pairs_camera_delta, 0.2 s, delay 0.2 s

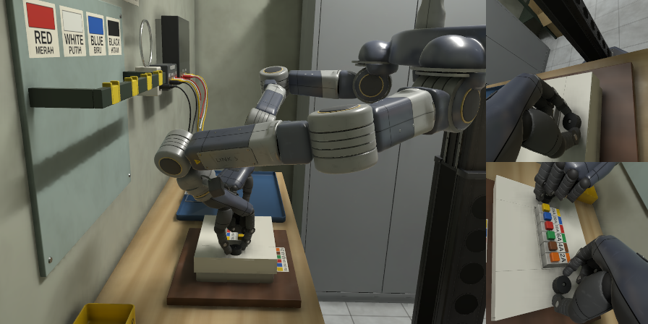R -14 128 1003, -2 96 26, -58 20 -79, 16, tips 15 25 124, 15 69 126, 7 43 74, -10 40 66, -21 39 59. L -17 173 838, -2 96 27, -86 12 -50, 9, tips 16 -31 123, 15 -66 125, 7 -45 63, -10 -43 56, -22 -42 51. Base. Camera 483, 2 -96 -26

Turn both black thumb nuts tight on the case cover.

R: position x=-1 y=+0 z=+0 rotation rx=-0.1 ry=+5.0 rz=+1.3 grip=-7 thumb thumb_x=+0 thumb_y=+4 thumb_z=+1 index index_x=+0 index_y=-6 index_z=+0 middle middle_x=+0 middle_y=+0 middle_z=+0 ring ring_x=+0 ring_y=+0 ring_z=-1 little little_x=+0 little_y=+0 little_z=+0 | L: position x=+0 y=+0 z=+0 rotation rx=-0.2 ry=+0.1 rz=-0.1 grip=-9 thumb thumb_x=-4 thumb_y=-6 thumb_z=-2 index index_x=+2 index_y=+13 index_z=-3 middle middle_x=+0 middle_y=+1 middle_z=+0 ring ring_x=+0 ring_y=+0 ring_z=+0 little little_x=+0 little_y=+0 little_z=+0
